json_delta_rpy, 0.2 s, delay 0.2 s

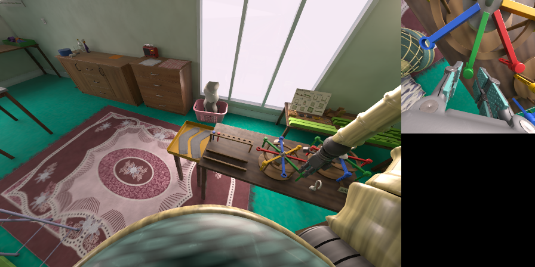R 420 -656 175, 1 0 -100, 25 -97 0, 34. Base. Head -8 46. Camera 130 -14 871, 69 -9 -72, -14 -99 0

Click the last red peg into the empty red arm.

{"arm": {"position": {"x": 37.5, "y": 36.3, "z": 1.6}, "rotation": {"roll": 0.2, "pitch": -0.2, "yaw": -12.0}, "grip": 0.35}}
